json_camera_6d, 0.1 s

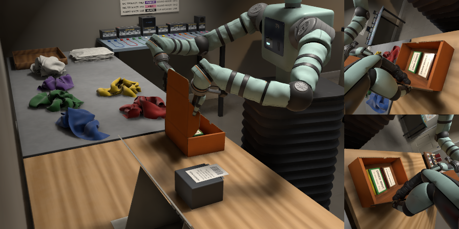R -17 -105 1614, -14 97 19, 70 24 -68, 2, tips 10 28 103, 17 35 102, 4 51 104. L 81 -8 1366, -22 90 38, -5 38 -92, 6, tips 11 -30 103, 19 -38 102, 4 -58 104. Base. Camera 686, -2 -93 -37
{"right": {"position": [-0.017, -0.105, 1.614], "rotation": [0.703, -0.037, 0.710, 0.696, 0.239, -0.677], "gripper": 0.002, "thumb": [0.010, 0.028, 0.103], "index": [0.017, 0.035, 0.102], "middle": [0.004, 0.051, 0.104]}, "left": {"position": [0.081, -0.008, 1.366], "rotation": [0.973, 0.225, 0.043, -0.047, 0.381, -0.923], "gripper": 0.006, "thumb": [0.011, -0.030, 0.103], "index": [0.019, -0.038, 0.102], "middle": [0.004, -0.058, 0.104]}, "base": [0.000, 0.000, 0.000]}

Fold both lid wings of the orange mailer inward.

{"right": {"position": [-0.017, -0.105, 1.614], "rotation": [0.704, -0.035, 0.709, 0.695, 0.238, -0.679], "gripper": 0.000, "thumb": [0.016, 0.049, 0.094], "index": [0.016, 0.023, 0.096], "middle": [0.004, 0.043, 0.101]}, "left": {"position": [0.081, -0.008, 1.366], "rotation": [0.974, 0.222, 0.047, -0.043, 0.383, -0.923], "gripper": 0.000, "thumb": [0.016, -0.049, 0.095], "index": [0.016, -0.029, 0.098], "middle": [0.004, -0.052, 0.102]}, "base": [0.000, 0.000, 0.000]}
